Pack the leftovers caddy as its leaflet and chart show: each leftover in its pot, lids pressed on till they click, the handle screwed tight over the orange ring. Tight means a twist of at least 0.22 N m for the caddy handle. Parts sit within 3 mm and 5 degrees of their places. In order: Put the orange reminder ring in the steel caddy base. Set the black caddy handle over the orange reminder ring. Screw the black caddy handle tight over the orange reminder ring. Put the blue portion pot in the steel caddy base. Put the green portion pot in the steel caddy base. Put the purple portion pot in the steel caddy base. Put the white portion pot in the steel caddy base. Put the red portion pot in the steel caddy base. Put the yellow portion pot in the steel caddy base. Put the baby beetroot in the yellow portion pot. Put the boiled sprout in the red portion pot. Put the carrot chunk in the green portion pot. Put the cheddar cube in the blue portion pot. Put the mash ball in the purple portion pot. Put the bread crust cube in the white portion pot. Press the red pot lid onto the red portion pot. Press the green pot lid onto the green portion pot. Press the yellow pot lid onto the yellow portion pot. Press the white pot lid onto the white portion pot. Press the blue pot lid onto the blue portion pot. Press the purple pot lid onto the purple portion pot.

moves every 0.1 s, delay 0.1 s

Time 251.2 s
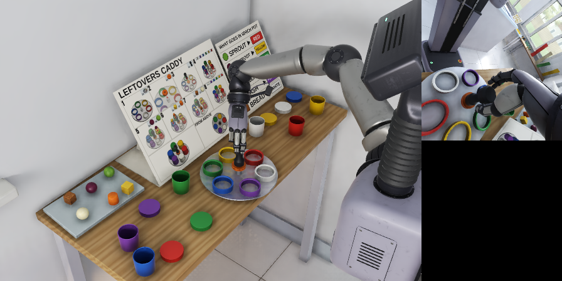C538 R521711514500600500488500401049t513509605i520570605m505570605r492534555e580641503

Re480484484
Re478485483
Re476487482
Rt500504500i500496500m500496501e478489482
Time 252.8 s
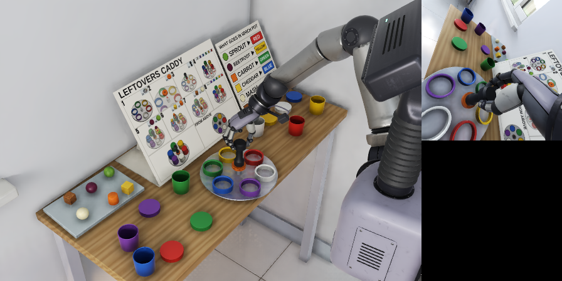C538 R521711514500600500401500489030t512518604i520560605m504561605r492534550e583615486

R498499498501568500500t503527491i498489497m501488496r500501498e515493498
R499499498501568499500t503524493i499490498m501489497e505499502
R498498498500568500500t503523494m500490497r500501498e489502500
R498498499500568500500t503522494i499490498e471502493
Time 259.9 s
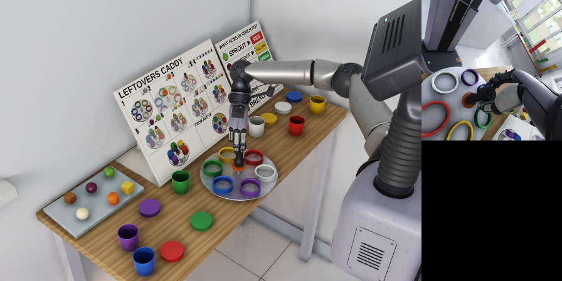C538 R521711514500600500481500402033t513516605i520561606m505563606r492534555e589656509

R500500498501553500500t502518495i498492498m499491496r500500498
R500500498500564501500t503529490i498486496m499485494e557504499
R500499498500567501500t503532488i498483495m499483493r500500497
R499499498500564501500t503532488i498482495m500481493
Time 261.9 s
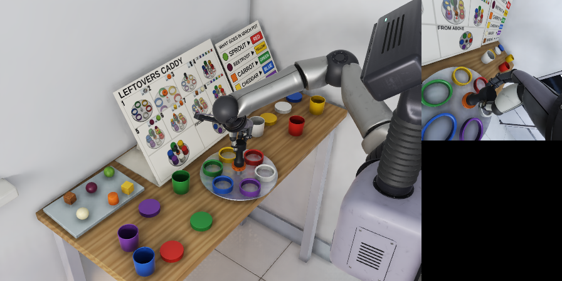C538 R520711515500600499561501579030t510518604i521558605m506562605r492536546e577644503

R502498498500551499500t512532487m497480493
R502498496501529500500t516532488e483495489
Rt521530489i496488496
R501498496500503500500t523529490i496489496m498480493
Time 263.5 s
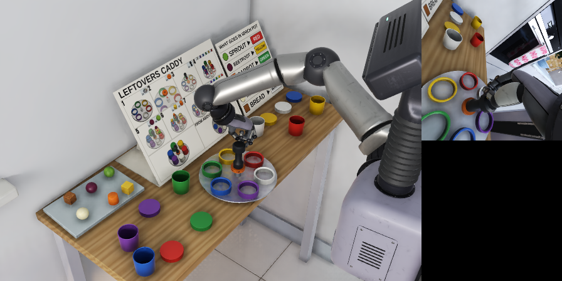C538 R521711516501600501596499527000t523542598i519549604m504554605r492535549e565638495

R497500494499476500500t488462505i501518500m501516500r500499505e504486495
R498500494500466500500t487466502i500509500m501508500r500499504e511486499
R500499496500457500500t489478498m500502500e518485502
R501499499500453500500t498498500r500500501e523486504
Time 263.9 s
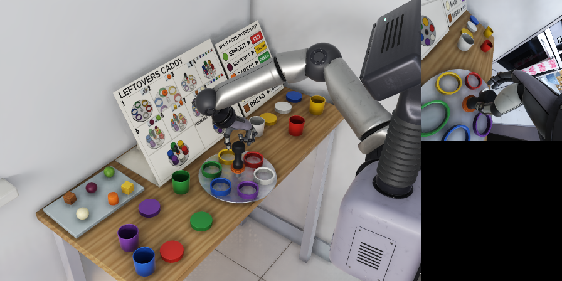C538 R519711514500600500584500554055t511503604i520570605m506570605r492534555e567633494

R501499499500453500500t502507501
R500499498500453500500t504510501
R500499497500460500500e526492506
R500499497500475500500
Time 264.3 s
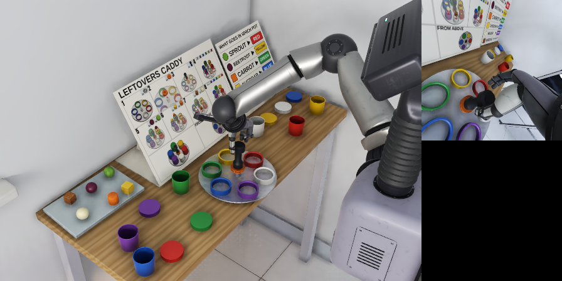C538 R520711514500600500541500591052t512506604i520570605m505570605r492534556e577629495

Rt500502500
Rt500502500
hold
Rt500502500
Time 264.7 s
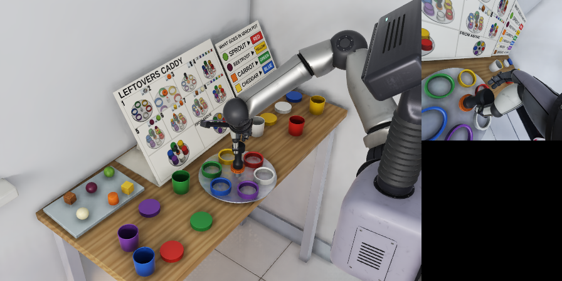C538 R520711514500600500527500596050t513507604i520570605m505570605r492534556e579628496

R500499499500502500500t500501500i500493500m500493500
R500499499500504500500i500488500m500488500
R500499499500509500500t499500500i500488500m500488500
R500499499500515500500t500505500i500501500m500501500
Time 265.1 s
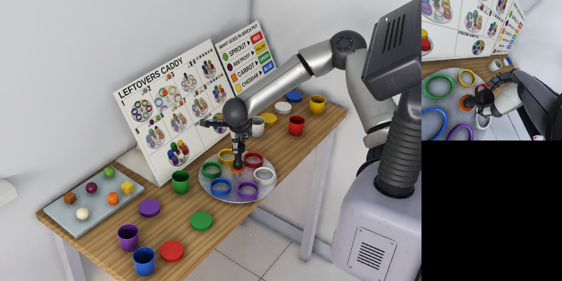C538 R520711514500600500531500595041t513507604i520560606m505560605r492534556e578628496

R500499500500523500500t501515499i499500499m500500499r500500498
R500499500500533500500t502527496i499494498m500495497e479509496
R500499501501541500500t504535491i499487496m500488495r500500497
R501500503501546499500t505533491i499490497
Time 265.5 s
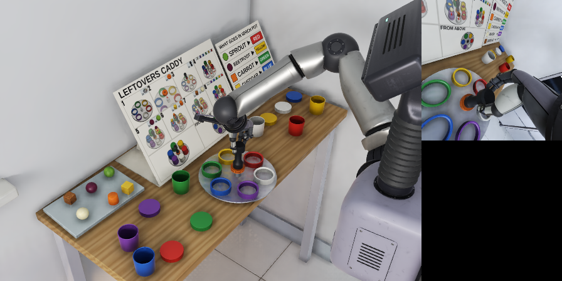C538 R520711513500600500556501583033t509513604i519557604m505559604r492534554e574629495

R501500504500548499500t508535488i499487496m499486495r500500498e477517498
R502499503500548500500m499485495r500500498e479515498
R502499502500541500500t516534489i498489497m499484495r500500498e483510495
R502499501501526500500t522533489r500500498
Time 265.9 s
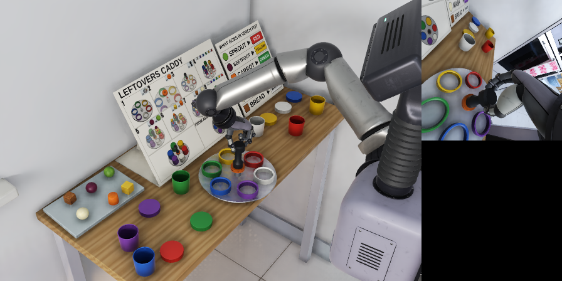C538 R520711514500600500591500540027t497516602i520553603m506559604r492534551e565634493

Rt526534489i498493498m498483494r500500498
R502498499500505500500t529532490i498494498m498484494r500501498
R502499499t527531491i498494498r500501498
Rt527529492i498495499m498486495
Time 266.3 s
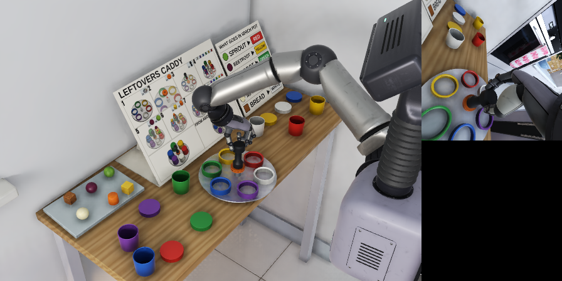C538 R520711515500600500596499526027t500516603i520552604m507560605r492534549e562635492

Rt525528492r500501499
Rt501513497i500498499m498492497
R500498496t482485504i501503501m501502501r500500501e499496497
R498497495t481475506i502505501m501506501r500499501e498495496
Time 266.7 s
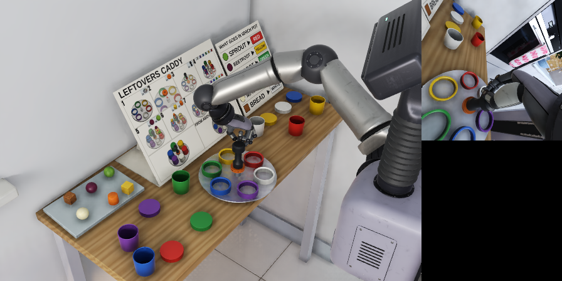C538 R521711516501600500597499525004t522536600i519550603m506556604r492535548e562635492

Rt483476504i501506501m502507501
Rt486479501i501506500m501507500
Rt488481500i500509501m501508501r500500501
R501499496500489500500t490480498i500517501m499515500r500499504
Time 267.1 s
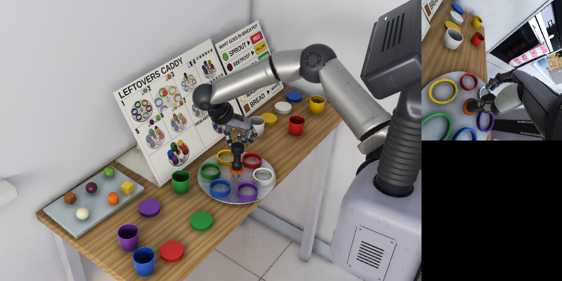C538 R520710515500600500597500524034t512513604i520556604m507563604r492535549e562634491

R502499499500467500500t497476498i500522502m499520501r500499505
R501499500500447500500t504487500i500519501m498514500r500499505
R501499499500435500500t506497501m499506500r500500503
R500499498500432500500t506504501e536477503
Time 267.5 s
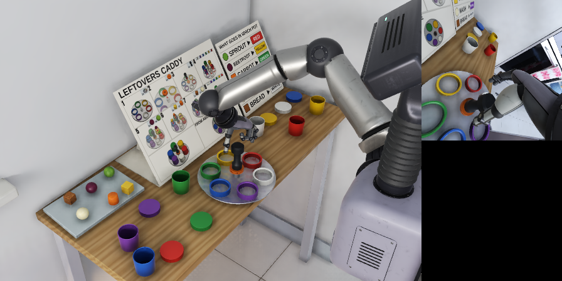C538 R520710515500600500579500561077t508492603i520580606m506582605r492533554e565630490

R500499498500431500500t503504501
R500499498500431500500e549489512
R500499498500431500500t501501500
R500499498500432500500
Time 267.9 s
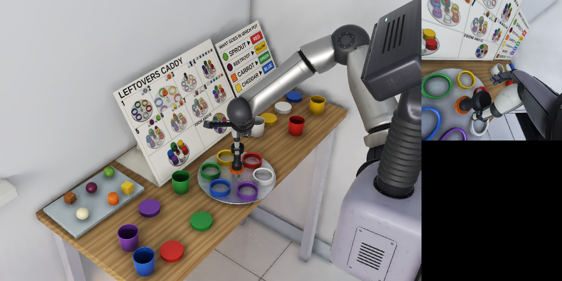C538 R520710515500600500497500600073t512496604i520582606m506582605r492534555e583623493

R500499498500432500500e560510516
R498499496500442500500
R495499491500463500500
R488499482500482500500
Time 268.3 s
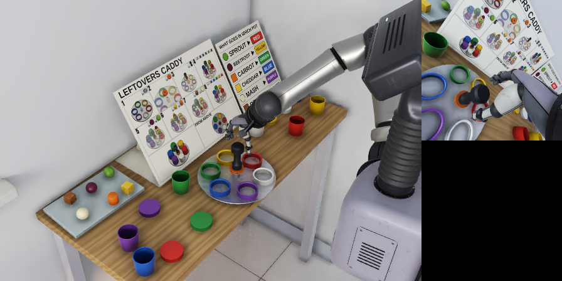C538 R520710514500600500433500574073t512496604i520582606m506582605r492534555e599626498

R478499469500490500500
R471499458500489500500
R467500451500486500500
R466500448500484500500
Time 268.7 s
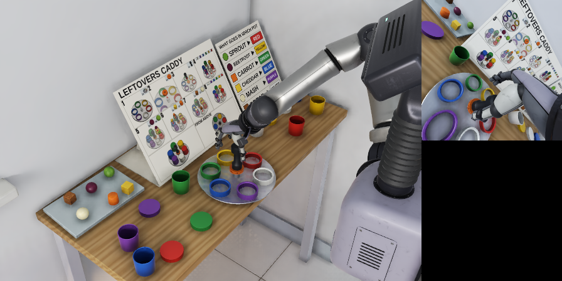C538 R513710503501600500425500566073t512496604i520582606m506582605r492534555e594624496

R465500446500482501500
R464499446500481501500
R465499446499480500500e466500488
R465499447499479500500
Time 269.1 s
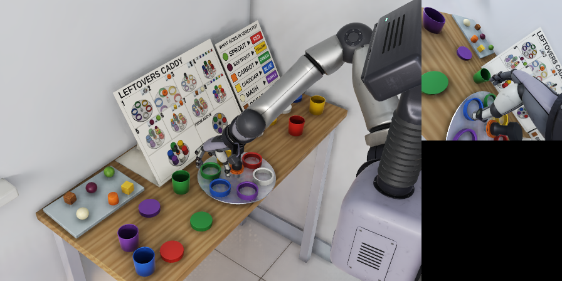C538 R499710483500600501411500545073t512496604i520582606m506582605r492534555e578622491

R465499448499478500500
R465500448500478501500
R465500447500478501500
R465500447500479500500
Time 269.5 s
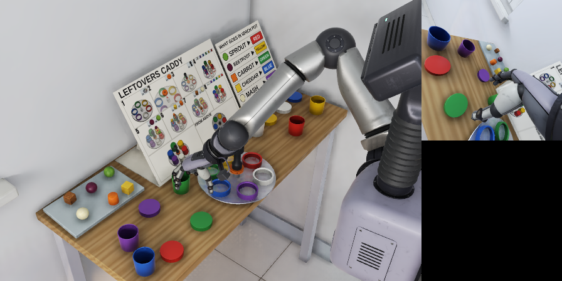C538 R488710467500600500403500523073t512496604i520582606m506582605r492534555e569623487

R465499447500479500500
R465500447500479500500e467513480
R465501447499480501500e468518483
R466505448499482501500e467524483
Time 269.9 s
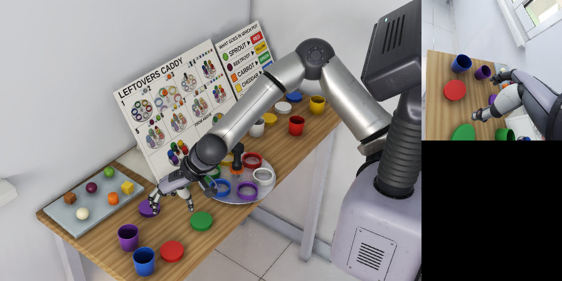C538 R474711446501600500400501495073t512496604i520582606m506582605r492534555e553627477

R466511449500483501500e466528480
R471518455500486500500
R479523467500489500500
R488523480
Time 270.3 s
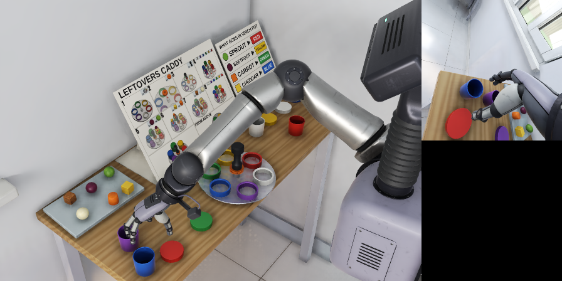C538 R464715432501600500402501479073t512496604i520582606m506582605r492534555e545634472

R494517491500497501500
R498510497
hold
hold
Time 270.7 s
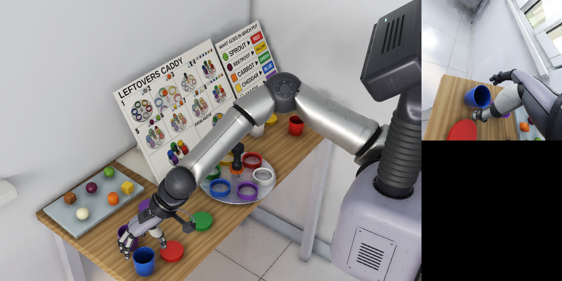C538 R462721428500600500403500474073t512496604i520582606m506582605r492534555e540640468

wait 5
R501499500
hold
hold
hold
R497503501t500505500i500499499m500497500
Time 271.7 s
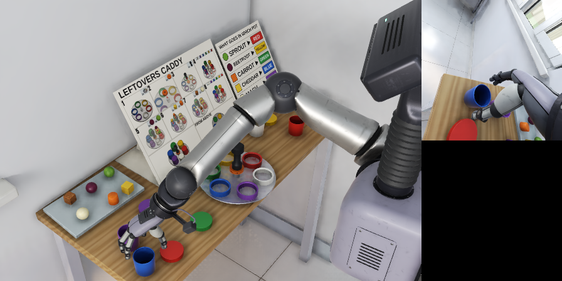C538 R462721428500600500403500475073t512496604i520582606m506582605r492534555e540640468

R494507502t500507500i500497499m500495500
R495513502i500496499m500495500
R497517500i500495500m500495500
R500517499t500510501i499495501m500496500
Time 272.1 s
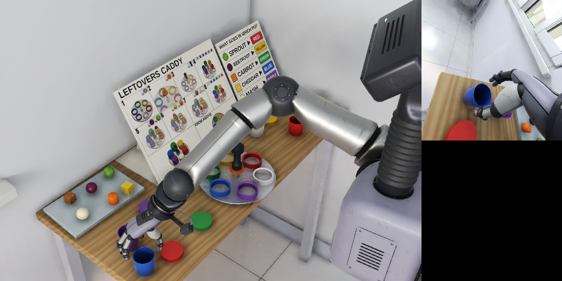C538 R460724429500600500403500475062t513503604i520578605m506577605r492534555e539642468

R500515499t500501500i500498500m500498500
R501509500t500499500
hold
hold
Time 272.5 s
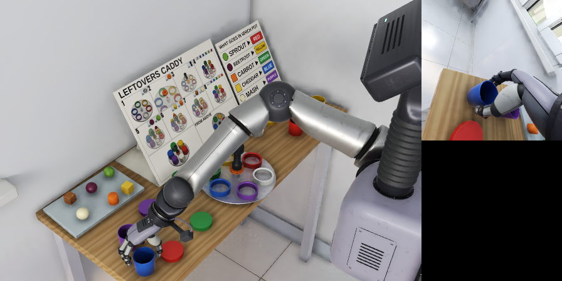C538 R460729429500600500403500475057t512505604i520575605m506574605r492534555e537644467

hold
R500500499t500505500i500494500m500496500
Rt500512500i500488500m500488500
R500501499t501509500i500495501m500496500
Rt500502500i500497500m500498500
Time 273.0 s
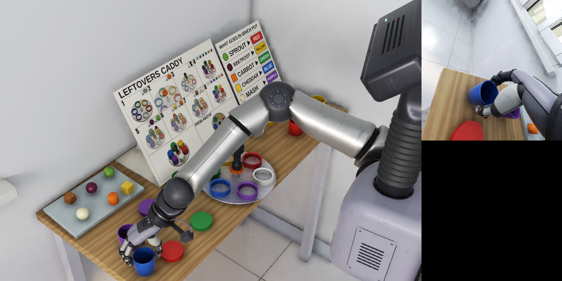C538 R460729429500600500403500475046t512510605i520568605m506568605r492534555e537645467

Rt501509499i499495500m500496499
R501498500t501521496i499488498m499488497r500500498
R502492501t503533491i498482497m499483495e503498506
R504484505500501500500t503533491i498482497r500500497
R512476516500503500500t503534490i498480496m500483495
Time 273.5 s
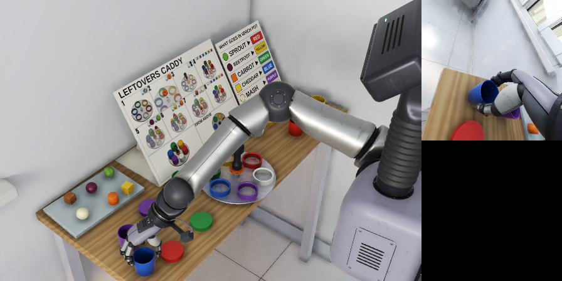C538 R461728429500600500403500475043t513512604i520568605m505567605r492534553e538644468

R521473528500505500500r500500498
R530476540500508500500r500500498
R535483546500509500500r500500498e534473528
R537491550500510500500
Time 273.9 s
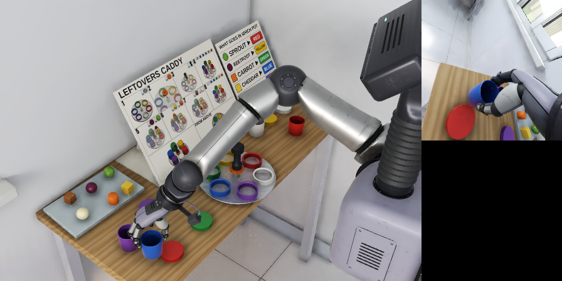C538 R466721438500600500402500480043t512512604i520567605m505566605r492534551e544636473

R538496551500511500500i498481496r500501498
R538498551500512499500
R538499551500512499500
R538499551500512499500r500501499
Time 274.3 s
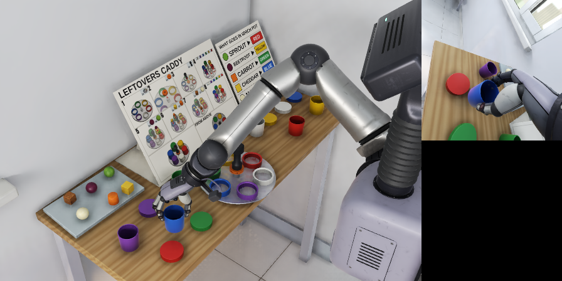C538 R481718458500600500400500495043t512512604i520567605m505566605r492535549e560629486

R538500551500512500500
R538500550500512500500
R538500550500511500500
R537501550501510499500
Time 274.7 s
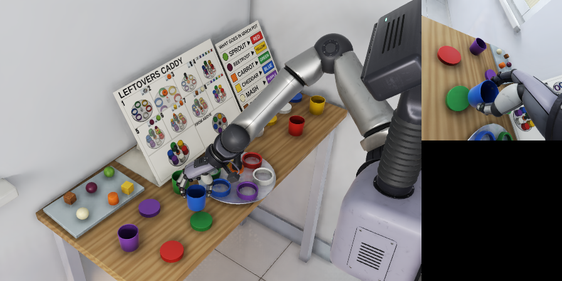C538 R492718474500600500400500507043t512512604i520567605m505566605r492535548e572629493

R536502548501509499500r500501499
R530504540500507499500
R522505529500504500500
R513506516
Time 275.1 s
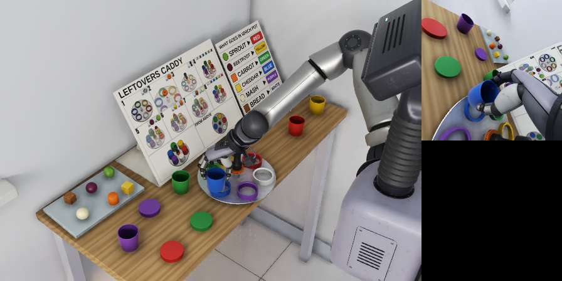C538 R505719491500600500402500519043t512512604i520567605m505566605r492536547e586630499

R505505507
R501504502
hold
R500500499
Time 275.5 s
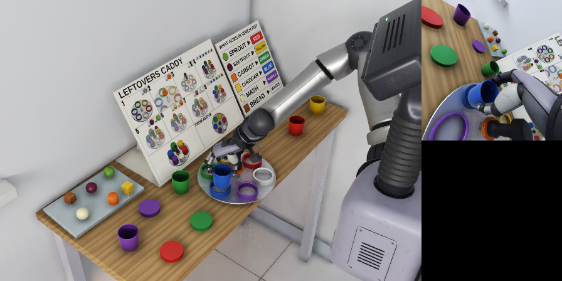C538 R508721496500600500402500520043t512512604i520567605m505566605r492536547e590631500

hold
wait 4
R499499498
hold
hold
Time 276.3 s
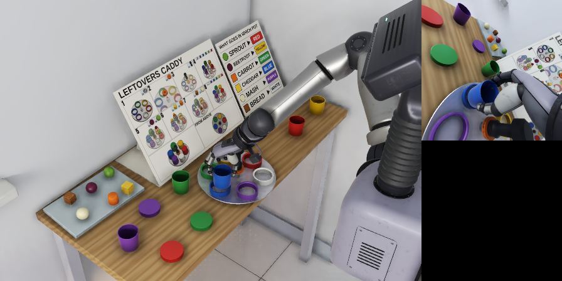C538 R508721496500600500402500520043t512512604i520567605m505566605r492536547e590631500

R500499499
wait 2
R497499500
R495500500
R495503500t502534490m500484496
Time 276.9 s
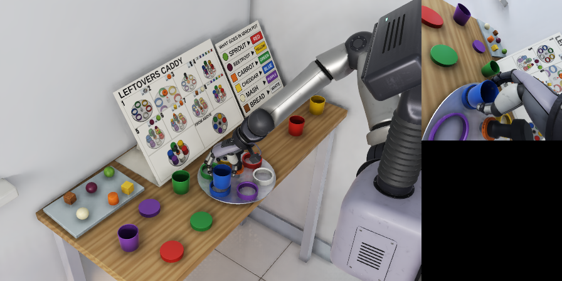C538 R508721496500600500402500520043t512512604i520567605m505566605r492536547e589631500

R497506499
R499509499
R500510499
R501511499
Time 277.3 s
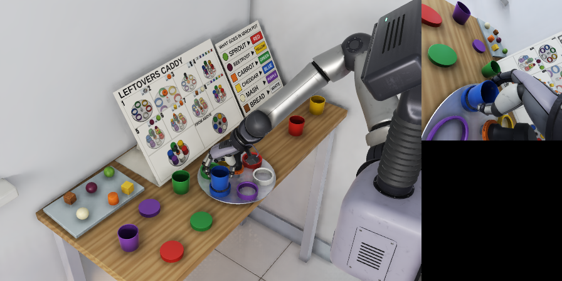C538 R507723496500600500402500520043t511512604i520567605m505567605r492536547e588633501

R500510499
R500509499
R500506499
R500503499
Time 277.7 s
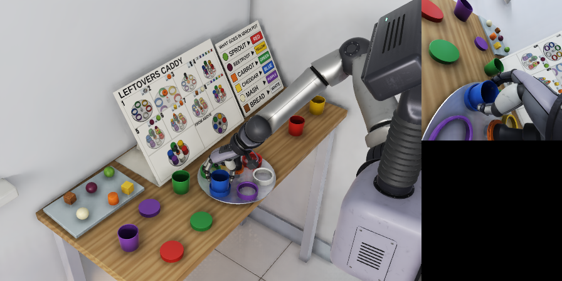C538 R507727496500600500402500520043t511512604i520567605m505567605r492536547e587636503

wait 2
Rt503526494i498486498m500487497
R500499499t501509499i499495499m500496499
Rt500499500i500501500m500501500
R500498499t500498500i500502500m500502500
R499490499500501500500t500497500i500503500m500503500
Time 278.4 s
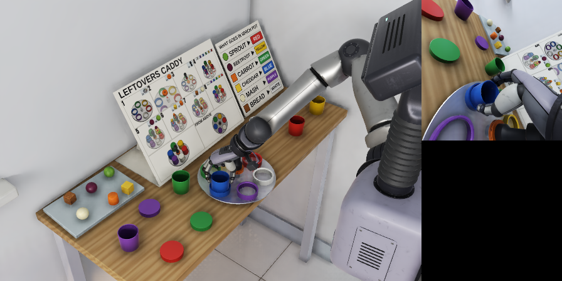C538 R507728496500600500402500520046t511510604i520569605m505568605r492536547e587637503

R497480499500502500500t500497500i500504500m500504500
R490466500500505500500t501488499i500511500m500511500r500499504
R481458501500508500500t501487500i500513500m500513500r500498505
R465461503501511500500t501490500i500508500m500509500r500498506
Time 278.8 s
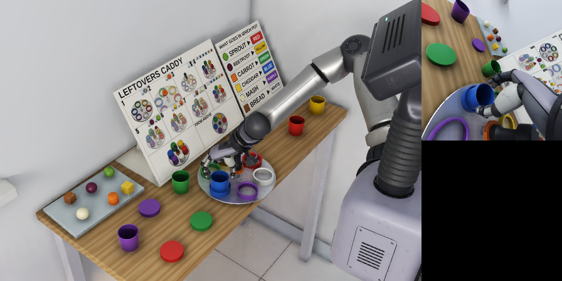C538 R506722496500600500402500522056t511505604i520574605m505573605r492536548e587632501

R452474503501513499500t501497500r500499504
R444494503500513499500r500499503
R445510503500512500500r500500502
R460521502500509501500
